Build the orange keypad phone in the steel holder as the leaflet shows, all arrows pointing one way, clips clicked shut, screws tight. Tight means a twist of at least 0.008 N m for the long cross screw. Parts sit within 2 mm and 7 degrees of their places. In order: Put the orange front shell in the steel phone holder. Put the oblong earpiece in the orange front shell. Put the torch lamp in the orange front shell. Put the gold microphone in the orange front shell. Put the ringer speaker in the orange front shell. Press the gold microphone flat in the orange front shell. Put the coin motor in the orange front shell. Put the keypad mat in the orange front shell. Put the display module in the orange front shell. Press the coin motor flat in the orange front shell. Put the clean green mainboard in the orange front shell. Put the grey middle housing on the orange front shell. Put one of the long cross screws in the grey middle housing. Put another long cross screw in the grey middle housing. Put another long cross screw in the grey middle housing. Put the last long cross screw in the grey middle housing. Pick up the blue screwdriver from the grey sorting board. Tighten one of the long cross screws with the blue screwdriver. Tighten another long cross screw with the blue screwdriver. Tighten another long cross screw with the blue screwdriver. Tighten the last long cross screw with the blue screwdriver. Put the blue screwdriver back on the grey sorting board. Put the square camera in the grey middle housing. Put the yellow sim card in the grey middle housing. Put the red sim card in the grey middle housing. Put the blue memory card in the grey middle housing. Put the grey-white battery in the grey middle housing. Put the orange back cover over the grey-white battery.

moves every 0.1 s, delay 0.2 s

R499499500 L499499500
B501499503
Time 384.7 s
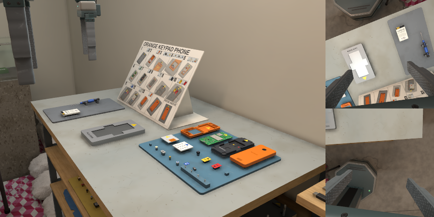C519 R440534383500600500536500407128e436480299 L439544499500600500464500593128e369480548

B503496512
B506492525
B509487538
B511484549
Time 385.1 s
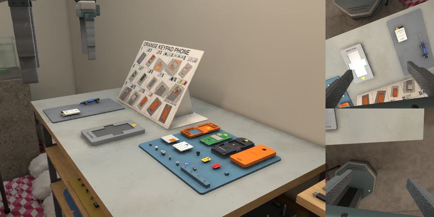C519 R442534385500600500539500408128e438480301 L438543501500600500461500592128e368480548

B514481558
B516479566
R498499500 L498499500 B517477573
B518476577
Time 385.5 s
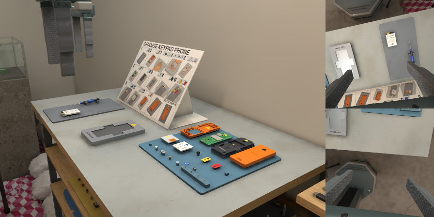C519 R452534404500600500554500416128e465480321 L428543517500600500446500584128e350480550

B519475578
B519475577
B518476574
B517478570
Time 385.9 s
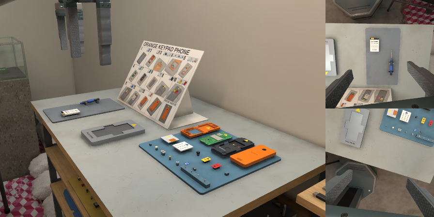C519 R460534429500600500572500431128e491480352 L410544534500600500428500569128e326480549

B515480563
B513483554
B510486543
B507490532
